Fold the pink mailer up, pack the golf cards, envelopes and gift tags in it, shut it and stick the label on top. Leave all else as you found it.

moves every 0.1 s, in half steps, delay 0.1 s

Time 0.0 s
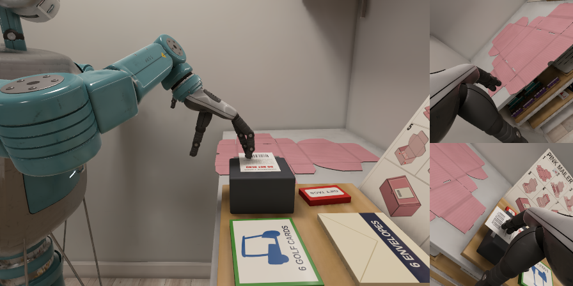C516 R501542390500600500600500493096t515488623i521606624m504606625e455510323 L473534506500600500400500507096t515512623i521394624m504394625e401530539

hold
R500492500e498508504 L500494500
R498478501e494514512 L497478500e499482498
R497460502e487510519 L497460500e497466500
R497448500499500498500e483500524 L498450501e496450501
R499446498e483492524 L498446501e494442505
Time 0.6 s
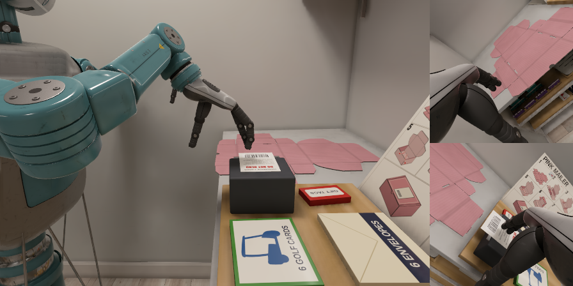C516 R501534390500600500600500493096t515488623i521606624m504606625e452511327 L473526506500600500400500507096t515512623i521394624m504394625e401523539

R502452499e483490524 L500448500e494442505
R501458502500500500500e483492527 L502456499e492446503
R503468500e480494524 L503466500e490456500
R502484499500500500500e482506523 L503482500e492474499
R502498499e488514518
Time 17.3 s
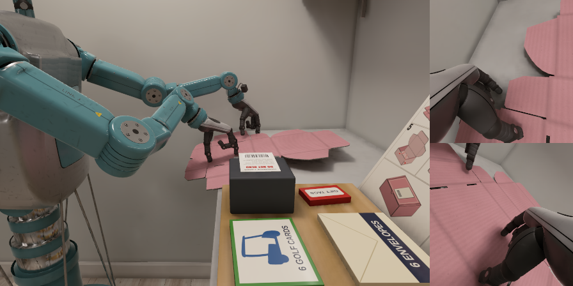C516 R503566454519598505594480527049t515503625i515590625m506544574e455534374 L532564509498592462426473438047t515496624i515411626m506457574e442520505

R499508498 L502500486
L502502472498498501500
R502508499502500499500i500500501 L502502462496498501500
R502506499500500500500 L502500459
R502508499498500504500t501501501 L502500469
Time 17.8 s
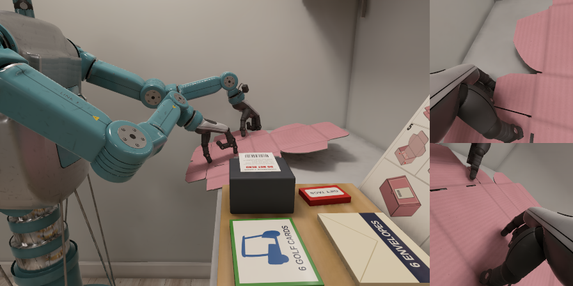C516 R503566454522597506594477527050t514503624i515591626m506544574e454535373 L532564502498592460427472438047t515496624i514410626m506457574e442522502

R504508499497500510500 L502502479i501501500
R504508499496500515500t502502501i501500500 L500500483
R507510500494500519500t502503501i501501500 L499498486i501504500
R507510500494500522500t501510500i501494500m500500498 L501500487
R507510500494500522500t501519500i501486500m500500497 L499500488i501505500
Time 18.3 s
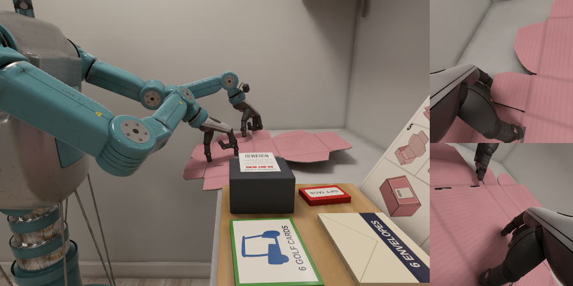C516 R504567454508600502596492527051t514502624i515591626m506544574e456533377 L532563499498592460427472438048t515496624i515408625m506457574e443522500

R507510500494502519500t502527498i502476499m500500497 L500498490
R504510499494502516500t501518499i501483499m500500497 L499494491500502500500i501504501
R500510497495500511500t501505500i500496500m500500497 L500484493502508499500
Rt500492501i499506500m500500504 L500474490504516495500t500499500i501504501
R498512497t500487501i499513500 L500468480509524496500
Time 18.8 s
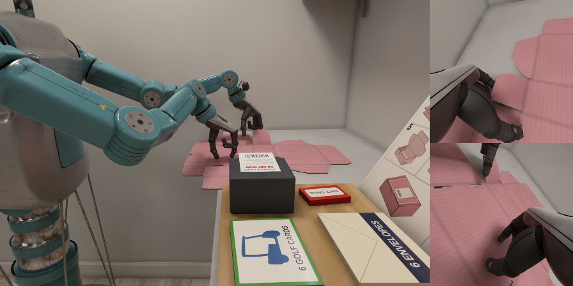C516 R504566455497600499596503527027t516517624i516575625m506543572e458530380 L532559496497593462422474443045t515495624i516414626m506457574e442522500

R500512497500500503500t499484500i499521499m500500504 L502470469516532498500t500498500i500501500
Ri499523499 L504478458520540498500t500497500i499503500
Ri500521499 L503494453523548498500t500488500i500511499m500500497
Ri500515499 L502512452526550498500t501477498i501523497
Ri501509499 L502524454525550497500t502472496i503528495m500500497
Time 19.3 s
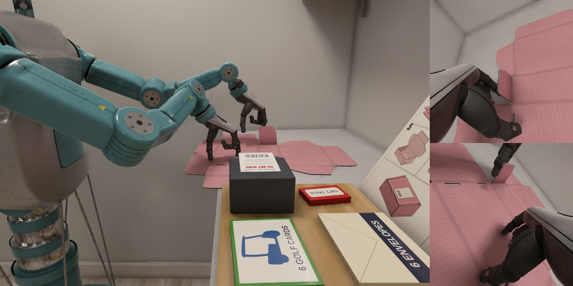C516 R504567455498600500596502527053t515503624i514598624m506543574e457530380 L532556487489598483406484470027t515483624i515425625m506456572e444521496

R500508497i501503499 L500532466519540499500t500506500i500491500m500500502
Ri501499500 L501534477514528499500t499511501i499484502m500500502
Ri501496501 L503532483509520499500t499517502i498476502m500500502
R499504498i500493502 L501522487506518498500t500503500i499490500m500500501
R499496498498500501500t500505500i500489502 L493492483504518495500t500505500i499489500m500500501
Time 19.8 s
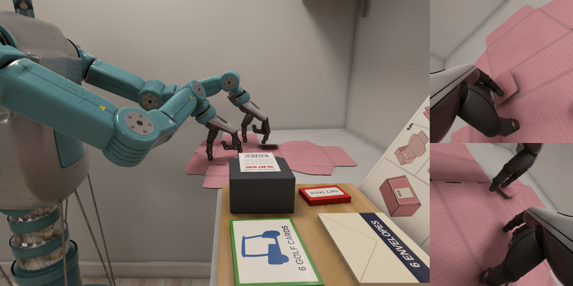C516 R504567454498600500596502527054t515503624i515601624m506543574e457530380 L532564481488599499401488495036t515486624i515415625m506457573e443523494

R499484496499502498500t501515500i501479503m500500497 L485464476501518492500t500503500i500494500
R498470494500504497500t502526498i502470500e509488491 L475458476500518490500t500505500i500495500
R500462490502504496500t502528496i502470497m500500497 L467466482500518490500t500506500i501496500e478526531
R509466479504508499500t499488500i499509499m500500502 L459478488497520490500i501498500e470528547
R521472465506512505500t499489502i498509501 L456488490497518490500i501503500e467526551
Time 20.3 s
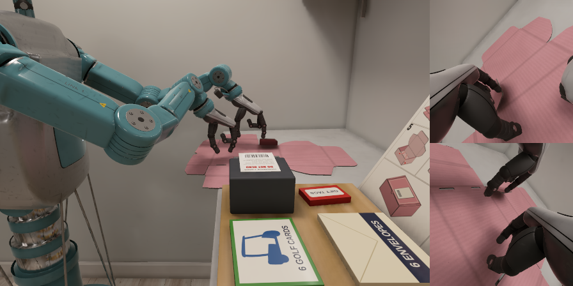C516 R506559451499600502598500522025t516520624i516577626m506543573e459528377 L524555475499600501401499514047t515493624i515407625m506457574e438530500

R538474443511520509500t499484501i499514500 L471496494498512494500i500505500
R551476424515526511500t500498500i500500499 L489500498i500505500
R566480403522530514500t500495500i500504500
R571484400525532514500
R545490433517522510500
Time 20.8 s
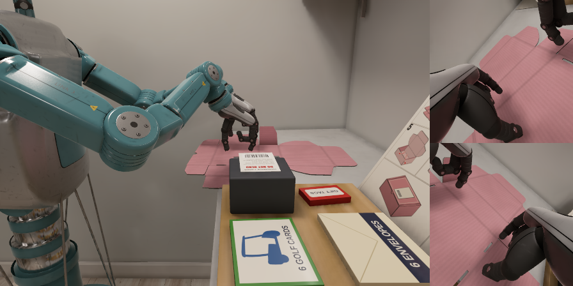C516 R520554430491597520600510498038t515510625i515584626m506544574e460528364 L522554475500600500401500517044t515494624i515412625m506457574e435532505

R517498476
R502500499
hold
hold
R502502486501530504500t500498500i500502500 L454526491500528500500t500503500i500497500
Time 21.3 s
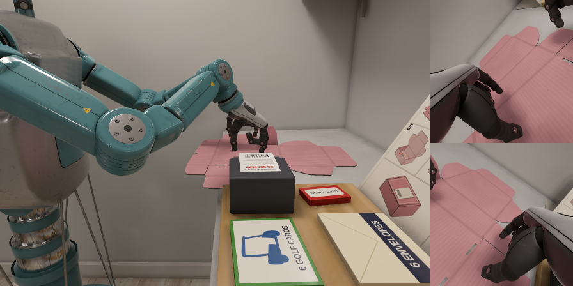C516 R521553428491597522599511495039t515510625i515584626m506544574e460528362 L521555475500600500402500519045t515494624i515412625m506457574e435532505

R503502473504558509500t500497500i500503500 L413552486500554500500
R505506469507564510500t500497500e499504513 L431560493500542500500
R509508471507558507500t500497500i500503500e500502510 L473548497
R513514473506548505500e502498506 L498530497
R513518481508538504500t500498500e503494500 L500512500
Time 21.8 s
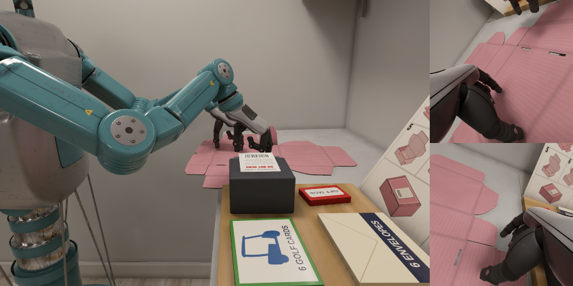C516 R523555422497595531585519450045t515506625i515588626m506544574e460529365 L510566473501600500409500542048t515496624i515409625m506457574e425540510

R516526488508530501500
R519536492508524501500i500501500
R515538494508516501500
R511532495506510498500
R506520498503506498500 L500500500496502495500
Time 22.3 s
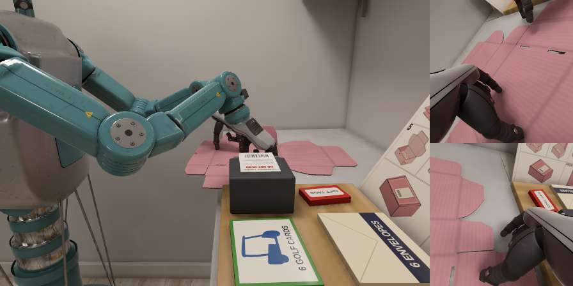C516 R527563420503593538573524436047t515505625i515589626m506544574e458531365 L509566473500600500409500542049t515496624i515409625m506457574e425540510

L498500501493502487500
L494500502490500480500
L491504504490500475500
L492508503489502478500
R501500502 L495510504493502483500
